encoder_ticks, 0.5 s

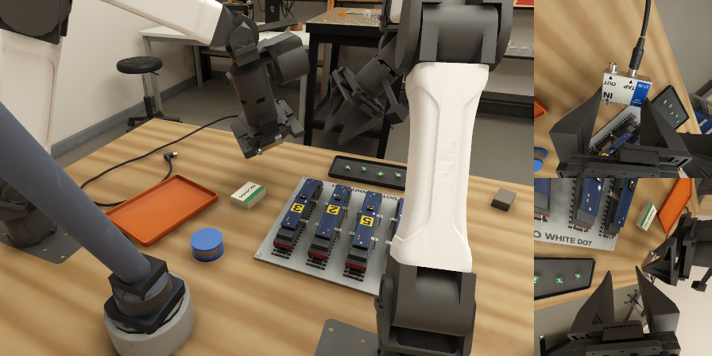R joints 12 35 68 79 50 -23, 404 -128 112, -17 62 -77, -51 62 60, 40. L joints 50 22 93 48 100 -90, 395 12 77, 31 -11 -94, 61 -74 29, 64. Camera -186 -238 393, 77 33 -54, 39 -92 -1
2186,2441,2827,2952,2620,1787,40,2618,2301,3102,2597,3182,1021,64

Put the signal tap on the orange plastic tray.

2254,2480,2813,2924,2417,1657,40,2697,2126,3388,2371,3242,862,54
